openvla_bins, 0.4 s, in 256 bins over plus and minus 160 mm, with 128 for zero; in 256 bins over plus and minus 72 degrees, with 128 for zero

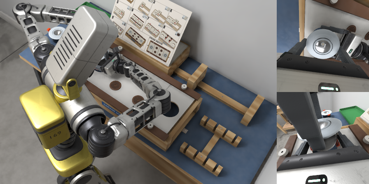R -191 -164 1613, -74 -29 61, 61 -67 43, 87. L -195 -190 1577, 17 63 76, 77 39 -50, 101. Base. Camera 2208, 3 -58 -81

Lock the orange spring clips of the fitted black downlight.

122 136 133 128 128 127 179 121 136 134 128 128 128 199 128 128 128
